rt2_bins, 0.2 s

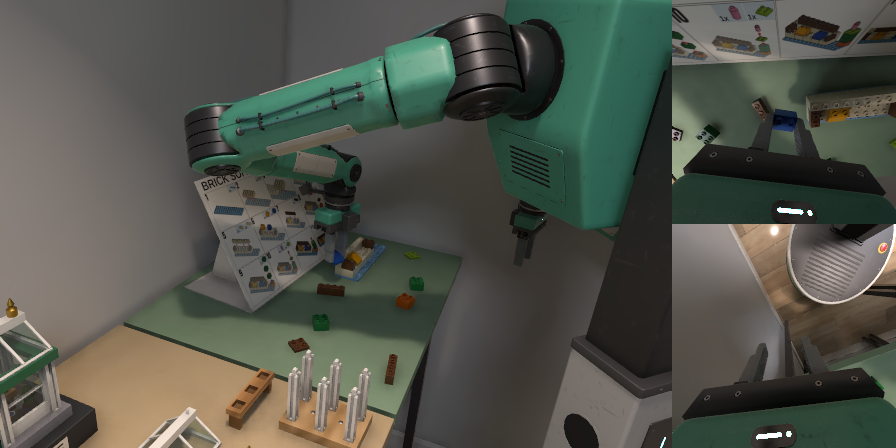R 351 -196 82, -1 0 -100, -51 86 0, 50. L 475 255 82, -2 0 -100, 46 -89 -1, 31. Base. Camera -521 694 608, 85 -37 -38, -37 -93 7

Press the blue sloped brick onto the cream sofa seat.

0 128 128 128 128 128 128 140 156 93 128 127 128 151 207 128 128 128
